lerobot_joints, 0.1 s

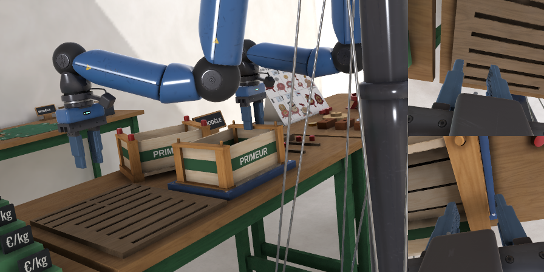R joints -7 -6 109 0 -104 7, 394 -175 126, 0 0 -100, 1 -100 0, 50. L joints 31 5 105 0 -110 -30, 407 411 167, 0 0 -100, 2 -100 0, 34. Torso joints 825. Base. Camera -489 939 383, 69 -70 -19, -72 -68 -13
{"right_j1.pos": -7.4, "right_j2.pos": -5.9, "right_j3.pos": 109.4, "right_j4.pos": 0.0, "right_j5.pos": -103.6, "right_j6.pos": 6.6, "right_grip.pos": 53, "left_j1.pos": 30.8, "left_j2.pos": 5.1, "left_j3.pos": 104.6, "left_j4.pos": 0.0, "left_j5.pos": -109.8, "left_j6.pos": -30.0, "left_grip.pos": 36, "t1.pos": 824.7, "forward.pos": 0.0, "left.pos": 0.0, "turn_left.pos": 0.0}

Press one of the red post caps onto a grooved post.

{"right_j1.pos": -7.4, "right_j2.pos": -5.7, "right_j3.pos": 110.5, "right_j4.pos": 0.1, "right_j5.pos": -104.8, "right_j6.pos": 6.6, "right_grip.pos": 53, "left_j1.pos": 30.8, "left_j2.pos": 5.1, "left_j3.pos": 104.6, "left_j4.pos": 0.0, "left_j5.pos": -109.8, "left_j6.pos": -30.0, "left_grip.pos": 36, "t1.pos": 824.8, "forward.pos": 0.0, "left.pos": -0.1, "turn_left.pos": 0.0}
